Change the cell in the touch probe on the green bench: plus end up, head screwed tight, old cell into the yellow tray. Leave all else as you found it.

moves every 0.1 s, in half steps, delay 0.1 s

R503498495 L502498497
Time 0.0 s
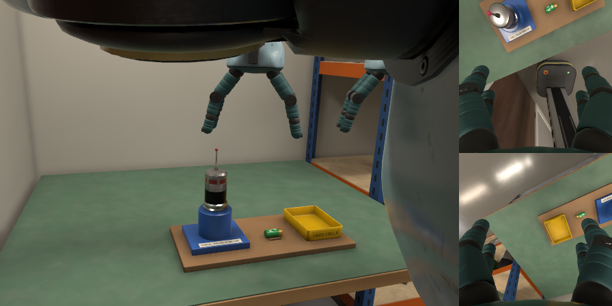C514 R565523399500600500401500513112t519434631i519566631m481566631r481434631e606479334 L510524390500600500599500487112t519566631i519434631m481434631r481566631e455474336

B502498504
B509494514
B518489528
B527484542
B534479554
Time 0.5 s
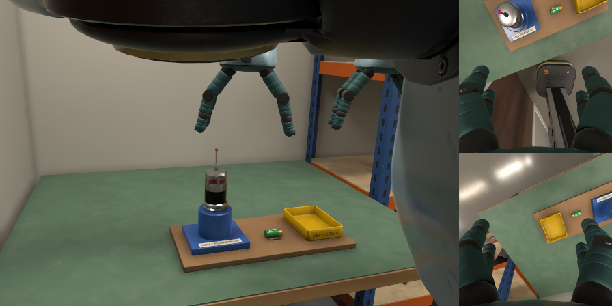C514 R560523403500600500400500508112t519434631i519566631m481566631r481434631e605479339 L506523391500600500600500493112t519566631i519434631m481434631r481566631e455474336

R502502501 B540476564
B545474571
R500498496 B548472576
B549472577
B548473575
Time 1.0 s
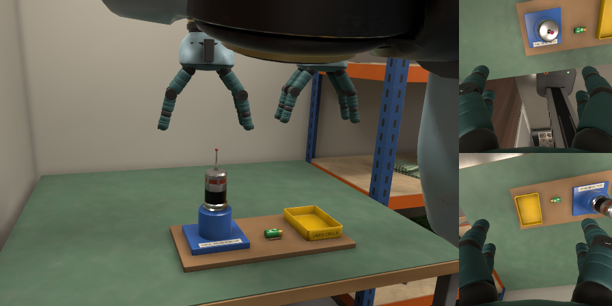C514 R539523422500600500401500483112t519434631i519566631m481566631r481434631e598479370 L489524398500600500598500517112t519566631i519434631m481434631r481566631e453474331

B544474569
B539476562
B533480552
B525485540
B516490526
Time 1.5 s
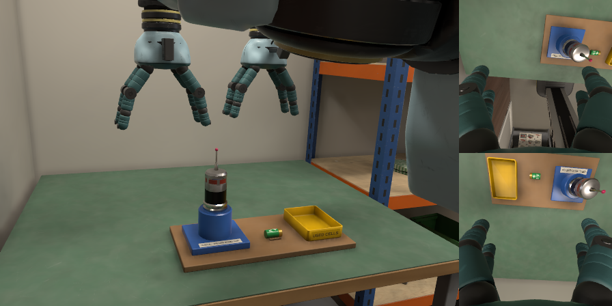C514 R515523436500600500408500461112t519434631i519566631m481566631r481434631e584479399 L473524400500600500592500539112t519566631i519434631m481434631r481566631e453474326

B507495512
hold
hold
hold
hold
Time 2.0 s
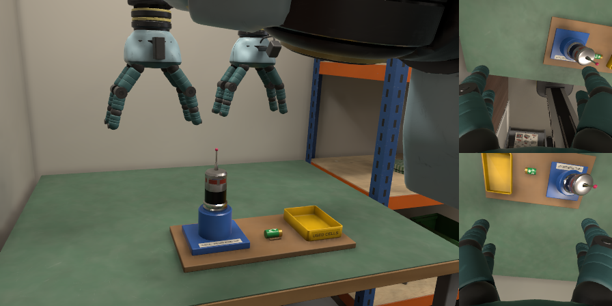C514 R512523436500600500409500458112t519434631i519566631m481566631r481434631e581479404 L470523399500600500591500542112t519566631i519434631m481434631r481566631e453474325

hold
hold
hold
hold
R509500496502490501500t500511500i500490500m500490500r500510500 L507500500500508500500t500489500i500511500m500511500r500489500
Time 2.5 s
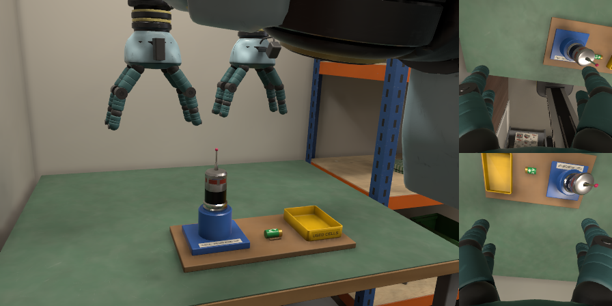C514 R512523436500600500409500458112t519434631i519566631m481566631r481434631e581479404 L470524399500600500591500542112t519566631i519434631m481434631r481566631e453474325

R515502495501476503500t500512500i500488500m500488500r500512500 L511502505500518500500t500488500i500512500m500512500r500488500
R528506494504450505500t500511500i500489500m500489500r500511500 L521504508500538500500t500489500i500511500m500511500r500489500
R539510491506426506500t500510499i500490499m500490499r500510499 L529506514500558500500t500489500i500511500m500511500r500489500
R549512490509400508500t500511500i500489500m500489500r500511500 L539508517500578500500t500489500i500511500m500511500r500489500
R554514489512382507500t500511500i500489500m500489500r500511500 L544510520500590500500t500489500i500511500m500511500r500489500
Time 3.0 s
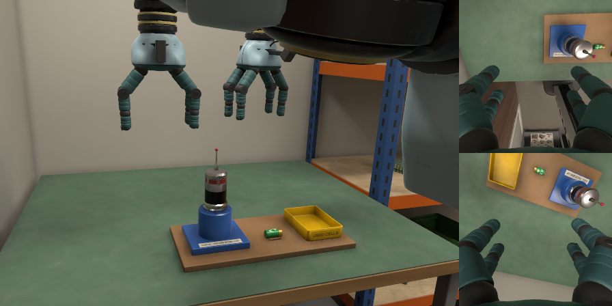C514 R515525436498600502424500435085t519450631i519551631m481551631r481449631e587480409 L473524401500600500598500522085t519550631i519448631m481448631r481552631e453475327

R556516490513370506500t500512500i500489500m500489500r500511500 L547512520500598500500t500489500i500511500m500511500r500489500
R553516491516366505500t500512500i500489500m500489500r500511500 L548512521500602500500t500489500i500511500m500511500r500489500
R549516493518364504500t500512500i500489500m500489500r500511500 L547512522502604501500t500496500i500510500m500510500r500490500
R545516492521364504500t500512500i500489500m500489500r500511500 L549512523503604499500t500495500i500504500m500504500r500496500e518502535
R542514493525366501500t500505500i500488500m500488500r500512500 L549512523501604498500i500504500m500504500r500496500
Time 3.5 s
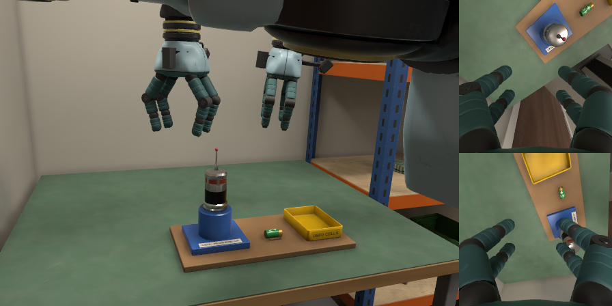C514 R525528434489599507503508400052t519468631i519536631m481536631r481464631e604484416 L482527405500600500590500456056t519536631i519464632m481464632r481536632e456476333

R539512491527366498500t500505500i500493500m500493500r500507500 L549512523500604500500t500493499i500508499m500508499r500492499
R535512489530366497500t500504500i500494500m500494500r500506500 L548512521500604500500t500499499i500501499m500501499r500499499
R530512486533366497500t500504499i500495499m500495499r500505499 L547512522500602500500i500501500m500501500r500499500
R527510484534368495500t500510497i500485496m500485496r500515496 L544512520500596500500t500502500
R524510480536368494500t500501500i500498500m500498500r500502500 L541510518500586500500
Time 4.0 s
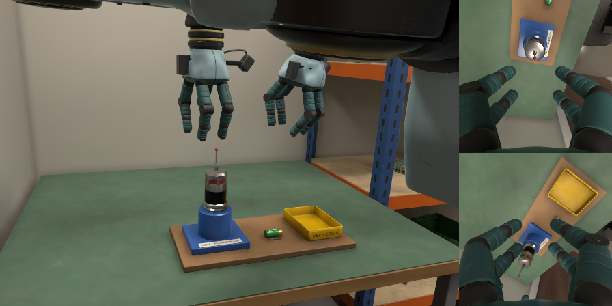C514 R531530433480597513580524445033t519476631i519525631m481525631r481475631e617486419 L491530410500600500539500408049t519533631i519467631m481467631r481533631e460477339

R525508475539370494500t500498501 L532508513500566500500
R524508473541370490500 L522506507501546498500
R526508466544370490500 L512502503501526498500
R524508465545372488500
R523508463545382488500
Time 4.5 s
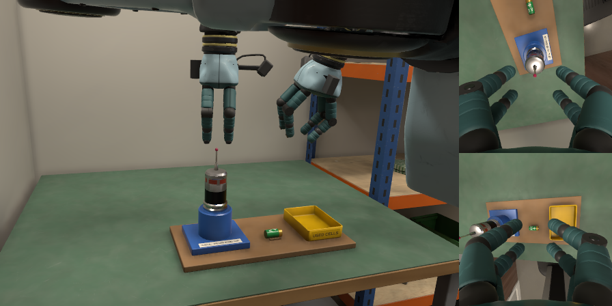C514 R536532428471594518592521534031t519476631i519523631m481523631r481477631e627486419 L496531413500600500502500400050t519533631i519467631m481467631r481533631e463478344

R522508464542396489500
R518508471531420491500 L501500498
R514504478523444493500
R508502486512468496500
hold
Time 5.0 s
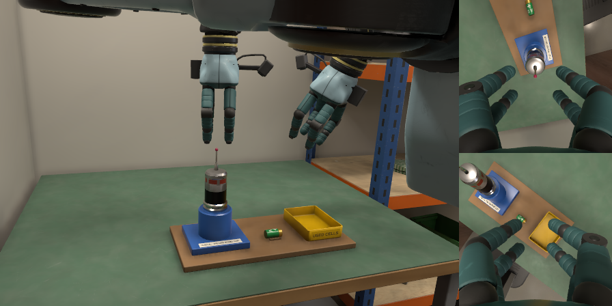C514 R539534422465591521555502583032t519476631i519524631m481524631r481476631e634486418 L496531413500600500501500400050t519533631i519467631m481467631r481533631e463478344

R502500497
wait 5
R502498497 L502498497
hold
hold
L500498496
hold
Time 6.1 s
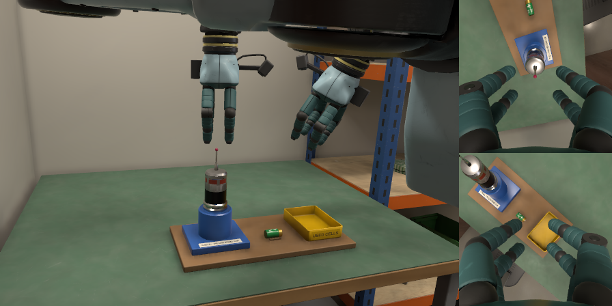C514 R540534422465591521552500585032t519476631i519524631m481524631r481476631e635486418 L496531413500600500501500400050t519533631i519467631m481467631r481533631e463478344

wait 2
L501506498t500495501i500505500m500505500r500495500
L500514500
L500532500501500503500t500495500
L498550499t500494499i500510498m500510498r500490498
L498570499t500499500i500501500m500501500r500499500
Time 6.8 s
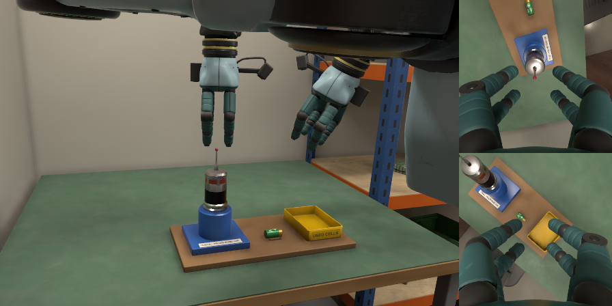C514 R540534422465591521552500585032t519476631i519524631m481524631r481476631e635486418 L496533413500600500501500400041t519528632i519471631m481471631r481529631e463479344

L498582499
L501584498t500502500
L501576498
L501558498
L501540498t500494500i500507500m500507500r500493500
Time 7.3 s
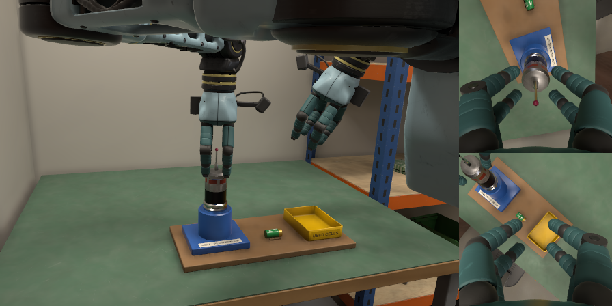C514 R540534422465591521552500585032t519476631i519524631m481524631r481476631e635486418 L496548413499600500501500400039t519527631i519473631m481473631r481527631e463486344

L500522496t500488500i500513500m500513500r500487500
Lt500488500i500513500m500513500r500487500
L499502497t500497500i500505499m500505499r500495499
Lt500494497i500512495m500514494r500486494
Lt500486493i500524488m500526487r500475488
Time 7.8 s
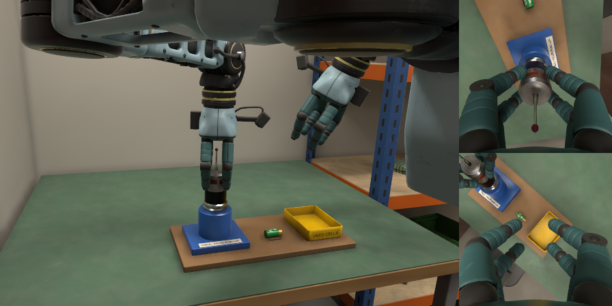C514 R540534422465591521552500585032t519476631i519524631m481524631r481476631e635486418 L496553413499600500501500400021t519518632i519481632m481480632r481520632e463488344

Lt500481490i500530483m500532482r500468482
L501500498501498498500t500482491i500530483m500532482r500468482
L501500498501492498500
L501500498501484498500m500531483e502496504
L501500498500472500500
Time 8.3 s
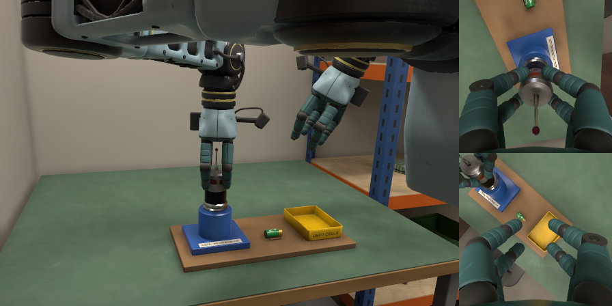C514 R540534422465591521552500585032t519476631i519524631m481524631r481476631e635486418 L496554413499600500502500400014t520515629i519485630m481483630r481518630e463488344

L501500498500460500500
L501500498500450500500
L501500498501460498500
hold
hold
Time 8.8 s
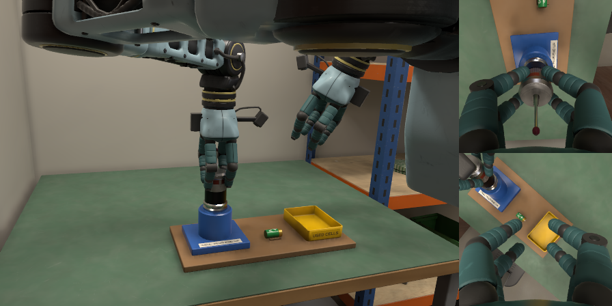C514 R540534422465591521552500585032t519476631i519524631m481524631r481476631e635486418 L496554413499600500525500403013t520514628i519485630m481483630r481518630e463487345

hold
hold
L502500497500498500500
hold
hold
L499498497501482498500
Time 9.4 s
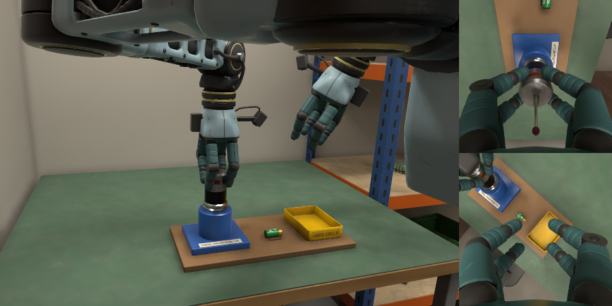C514 R540534422465591521552500585032t519476631i519524631m481524631r481476631e635486418 L496554413499600500529500404013t520514628i519485630m481483630r481518630e463487345

L499496497501462498500
L499496497501422498500
L499496497500386500500
L500496496501358498500
L500496496501346498500
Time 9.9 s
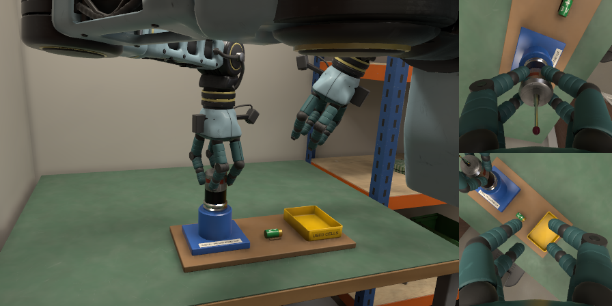C514 R540534422465591521552500585032t519476631i519524631m481524631r481476631e635486418 L496554413499600500566500425013t520514628i519485630m481483630r481518630e463488344

L500496496503342499500
R500498496 L502496497502340501500e502494504
L502496497502340501500
L502496497502340501500
L502496497503340499500
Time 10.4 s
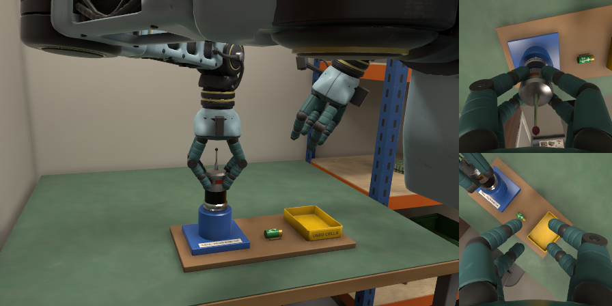C514 R539534422465591521552500585032t519476631i519524631m481524631r481476631e635486418 L495554413499600500597501523013t520514628i519485630m481483630r481518630e463487344

L502496497503340499500
L502496497502340501500
L504496498502340501500
L503496499500340500500
L503496499502340501500
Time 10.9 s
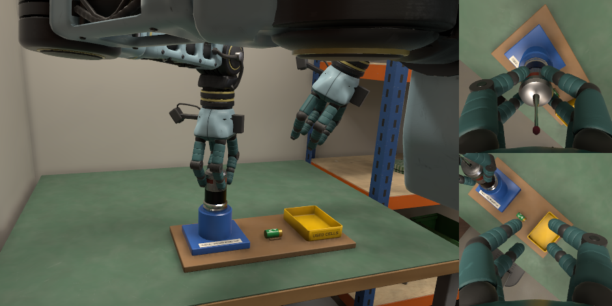C514 R539534422465591521552500585032t519476631i519524631m481524631r481476631e635486418 L495554413500600500524500597013t520514628i519485630m481483630r481518630e463488344

L503496499502340501500
L503496499502340501500
L503496499500340500500e502496501
L500496500500342500500
L500496500500342500500
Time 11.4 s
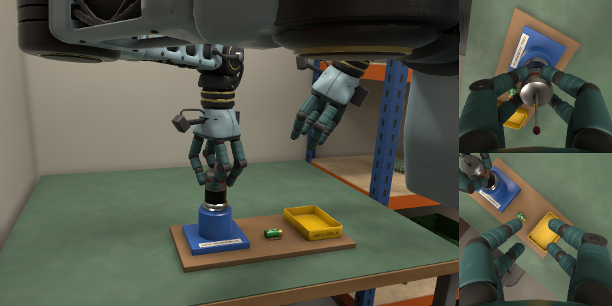C514 R539534422465591521552500585032t519476631i519524631m481524631r481476631e635486418 L496554413500600500425500566013t520514628i519485630m481483630r481518630e463489344

L500496500499340502500
L500496500500340500500
L500496500500348500500t499486494i500527485m500530484
L500496500500388500500t499492497i500519491m500521490r500478490
L500496500500434500500t499505501i500501499m500503498r500496498
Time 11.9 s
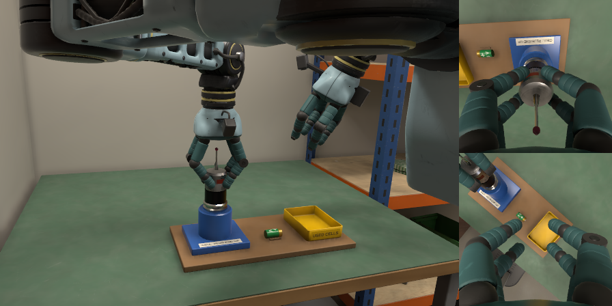C514 R540534422465591521552500585032t519476631i519524631m481524631r481476631e635486418 L496554413500600501406500467013t520514628i519485630m481483630r481518630e463489344

Lt498514503i500487502m500489501r500510501
Lt498515503i500485502m500487501r500511501
Lt499514502i500484501m500486501r500512500
Lt500506500i500492500m500493500r500506500
Lt500501500i500498500m500498500r500502500
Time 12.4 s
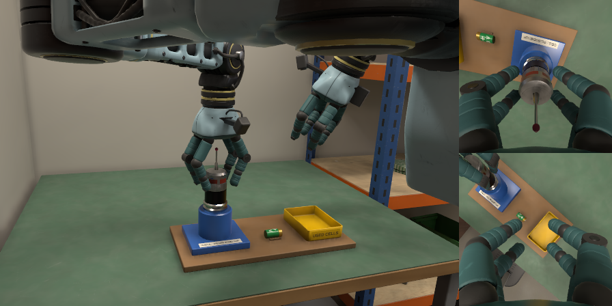C514 R539534422465591521552500585032t519476631i519524631m481524631r481476631e635486418 L496553413500600500414500449044t519531631i519470631m481470631r481530631e463489344

Lt500498500m500501500r500499500
L500498496500508500500
L499500497500550500500
L499500497500598500500
L501500498500636500500
L501498498499652502500
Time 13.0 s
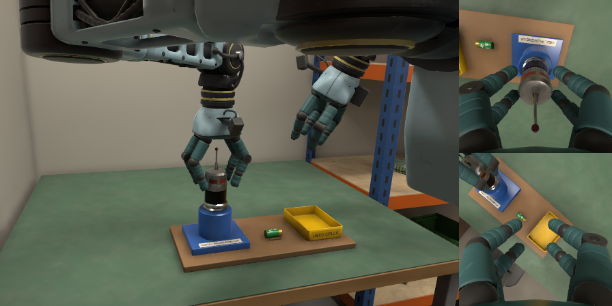C514 R539534422465591521552500585032t519476631i519524631m481524631r481476631e635486418 L496553413500600500405500468043t519529631i519470631m481470631r481530631e463489344

L501498498499660502500e505492508
L501498498499662502500
L501498498500662500500
L502498497500662500500
L502498497500662500500
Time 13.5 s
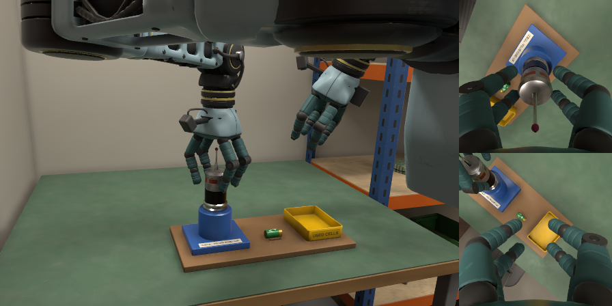C514 R539534422465591521552500585032t519476631i519524631m481524631r481476631e635486418 L496553413500600500426500568043t519529631i519470631m481470631r481530631e463488344

L501498498500662500500
L501500498500662500500
L501500498500664500500
L499500497500664500500
L499498497502664501500e500496500
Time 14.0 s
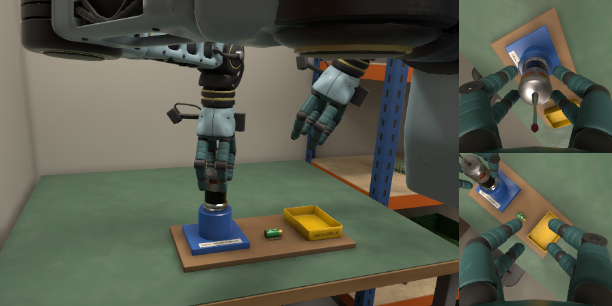C514 R539534422465591521552500585032t519476631i519524631m481524631r481476631e635486418 L496553413500600500528500596043t519529631i519470631m481470631r481530631e463488344

L499498497500662500500
L501498498500662500500
L501500498500662500500
L501500498500662500500
L501498498500662500500
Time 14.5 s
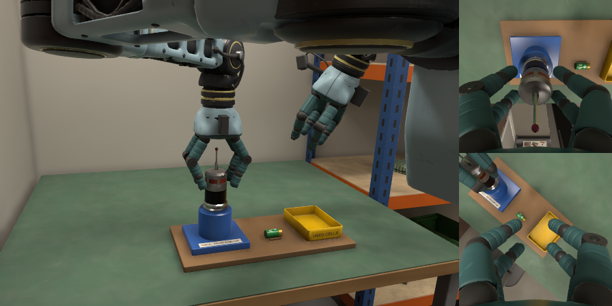C514 R539534422465591521552500585032t519476631i519524631m481524631r481476631e635486418 L496553413500600500598500518043t519529631i519470631m481470631r481530631e463488344

L501498498500662500500
L501498498500662500500
L501498498500654500500t500494500i500506500m500506500r500494500
L499500497500614500500t500488500i500512500m500512500r500488500
L499500497500558500500t500487500i500512500m500512500r500488500e500494500
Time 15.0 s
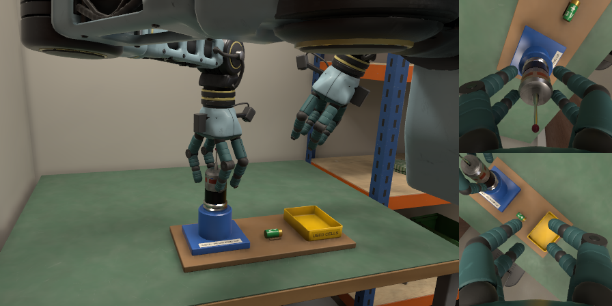C514 R539534422465591521552500585032t519476631i519524631m481524631r481476631e635486418 L496553413500600500560500420041t519528631i519471631m481471631r481529631e463488344

L499500497500478500500t500489500i500512500m500512500r500488500
L501498498500410500500t500499500i500506500m500505500r500495500
L501498498500366500500t500494498i500507498m500506498r500494498
L501498498500346500500t500485494i500520491m500519492r500482492
L501498498500340500500t500477489i500530483m500530484r500470484
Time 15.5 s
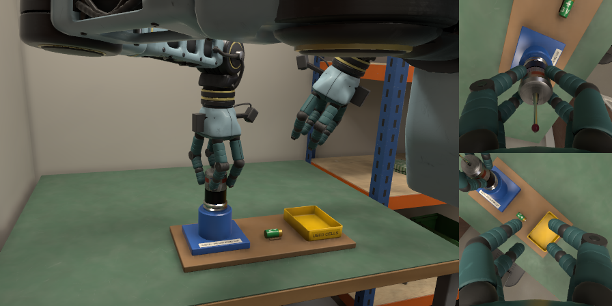C514 R540534422465591521552500585032t519476631i519524631m481524631r481476631e635486418 L496553413500600500569500428021t519519632i519481632m481481632r481518632e463487344

L501498498502338501500t500476488i500533481m500533482r500467482
L501496498502338501500m500532482r500468482
L501496498502338501500t499478489e502496504
L501496498502336501500
L501496498502336501500
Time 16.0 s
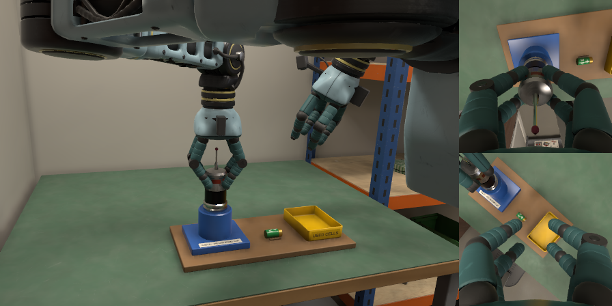C514 R539534422465591521552500585032t519476631i519524631m481524631r481476631e635486418 L496553413500600500596500528016t520516630i519484631m481484631r481516630e463488344

L501496498503336499500
L501496498503338499500
L501496498500338500500
L501496498500338500500
L501496498500336500500
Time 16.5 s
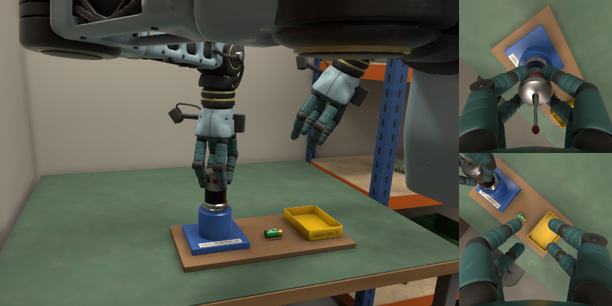C514 R539534422465591521552500585032t519476631i519524631m481524631r481476631e635486418 L496553413500600500517500599016t520516630i519484631m481484631r481516630e463488344

L501496498502336501500e502496504
L501496498502336501500
L501496498500338500500
L501496498500338500500
L501496498500338500500
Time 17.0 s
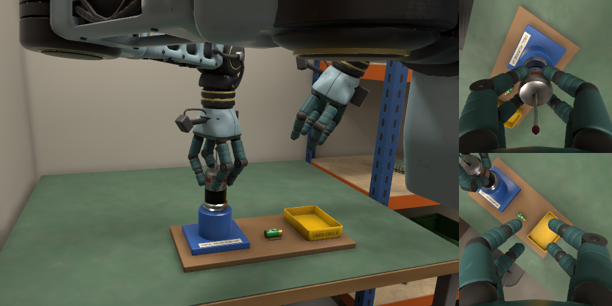C514 R539534422465591521552500585032t519476631i519524631m481524631r481476631e635486418 L496553413500600500419500559016t520516630i519484631m481484631r481516630e463488344

L501496498500336500500
L501496498500344500500t499484493i501525488m501525488r501476488
L501496498500386500500t500494498i500509497m500509497r500491497
L501496498500434500500t500501500i500499500m500499500r500501500
Lt500503500i500497500m500497500r500503500
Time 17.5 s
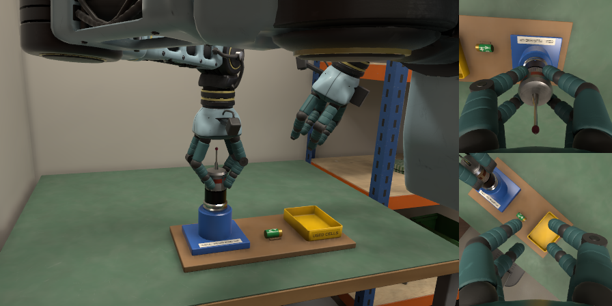C514 R539534422465591521552500585032t519476631i519524631m481524631r481476631e635486418 L496553413500600500409500459017t520516630i519483631m481483631r481516631e463489344

Lt500504500i500496500m500495500r500504500
Lt499512500i500488500m500488500r500512500
Lt499513500i500487500m500487500r500513500
Lt499508500i500491500m500492500r500509500
Li500497500m500497500r500503500
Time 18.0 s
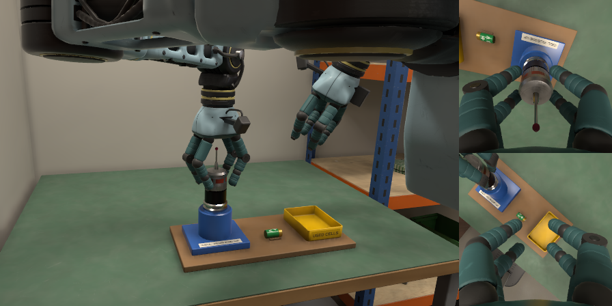C514 R539534422465591521552500585032t519476631i519524631m481524631r481476631e635486418 L496553413500600500414500448039t519528631i519473631m481473631r481527631e463489344

L500498496500508500500i500501500
L502498497500548500500m500501500
L501498498500596500500t500499500
L501498498500636500500
L501500498500654500500e502492504
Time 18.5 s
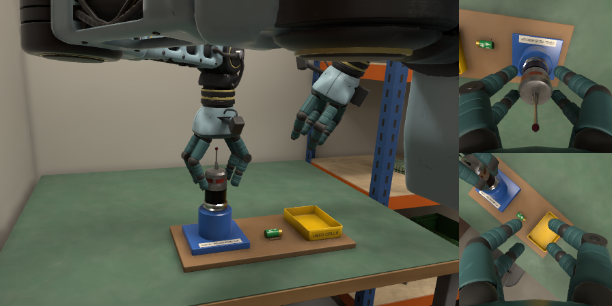C514 R539534422465591521552500585032t519476631i519524631m481524631r481476631e635486418 L496553413500600500406500467044t519530631i519470631m481470631r481530631e463489344

L501500498500660500500
L501498498500662500500
L499498497500662500500
L499498497502662501500
L499498497502662501500
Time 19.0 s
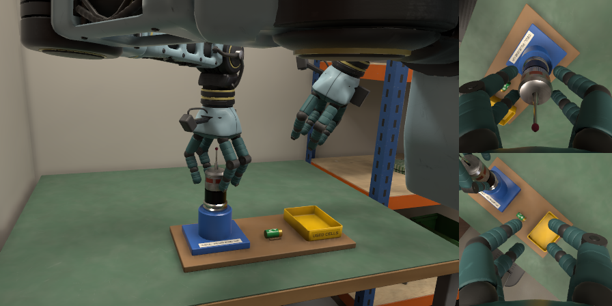C514 R539534422465591521552500585032t519476631i519524631m481524631r481476631e635486418 L496553413500600500426500567043t519530631i519470631m481471631r481530631e463488344

L502498497502662501500
L502498497499662502500
L502500497499664502500
L501500498499664502500
L501500498500664500500e502492504
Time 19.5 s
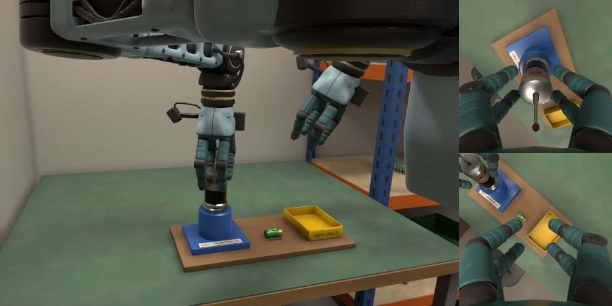C514 R539534422465591521552500585032t519476631i519524631m481524631r481476631e635486418 L496553413500600500527500596043t519530631i519470631m481471631r481530631e463488344

Re502492501 L501498498500662500500
L501498498500662500500
L501498498500662500500
L501498498500662500500
L501498498500662500500
